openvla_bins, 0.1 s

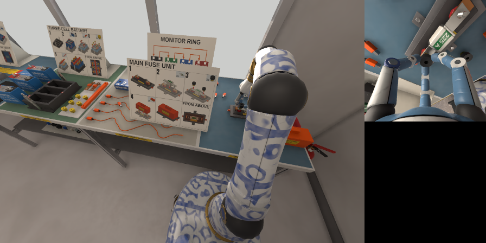R 317 -92 672, 0 62 78, -11 78 -62, 22, tips 0 -19 146, 19 11 146, -13 8 146. Base. Camera 541, 0 -61 -79

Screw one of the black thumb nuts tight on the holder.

128 128 128 128 120 118 41 128 127 128 130 129 128 126 129 129 128 128 128
